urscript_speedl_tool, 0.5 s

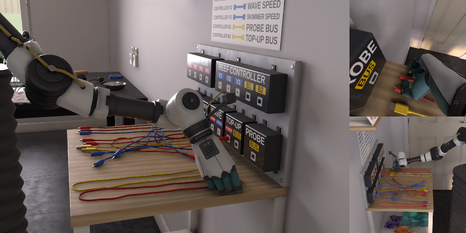R 147 373 763, 43 86 27, 22 19 -96, 12, tips 18 28 106, 18 65 107, 6 44 74, -10 41 66, -21 39 59. Base. Camera 373, 0 26 97, 100 -1 0

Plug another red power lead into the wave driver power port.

speedl(in_tool([-0.005, 0.032, 0.004, -0.39, 0.02, -0.07]), a=5)
rq_move(222)
set_thumb([-0.001, 0.003, -0.002])
set_index([0.000, 0.000, 0.000])
set_middle([0.000, 0.000, 0.000])
set_ring([0.000, 0.000, 0.000])
set_little([0.000, 0.000, 0.000])
set_base([0.000, 0.000, 0.000])
